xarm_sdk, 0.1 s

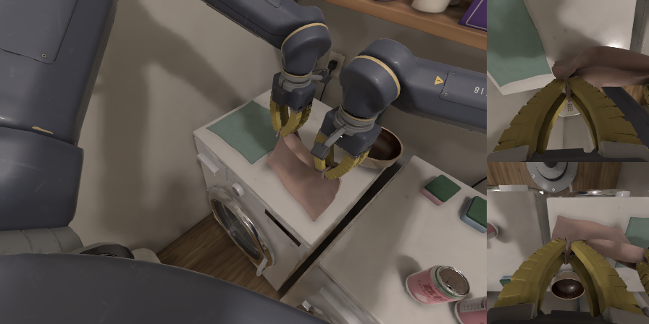R 454 -50 201, -1 0 -100, 56 83 -1, 5. L 545 82 202, -1 1 -100, -57 -82 0, 2. Head 21 52. Camera 90 27 628, 57 22 -79, 36 -93 0
right.set_servo_cartesian([454.3, -50.4, 201.5, -179.6, -0.5, 145.8])
right.set_gripper_position(41)
left.set_servo_cartesian([545.0, 81.6, 202.2, -180.0, 0.5, -34.5])
left.set_gripper_position(17)
head.move(21.1, 52.0)

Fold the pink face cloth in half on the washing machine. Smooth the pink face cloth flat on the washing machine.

right.set_servo_cartesian([483.4, -70.2, 186.5, -179.8, -0.2, 145.8])
right.set_gripper_position(52)
left.set_servo_cartesian([575.1, 62.2, 187.2, -179.9, 0.2, -34.5])
left.set_gripper_position(18)
